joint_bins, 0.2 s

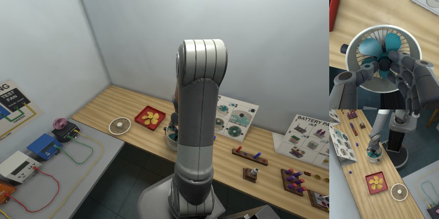R joints 24 22 -3 127 -13 37 91, 425 -201 157, -3 -4 -100, -57 -82 5, 25, tips 0 -23 175, 30 18 177, 0 25 178, -30 19 177. Torso joints 830. Base. Head -27 46. Camera 12 120 891, 62 -31 -72, -45 -89 0

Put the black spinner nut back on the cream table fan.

113 131 107 124 147 135 195 17 128 128 128 128 128 128 128 128 128 128 128 128 128 128 128 128 128 128
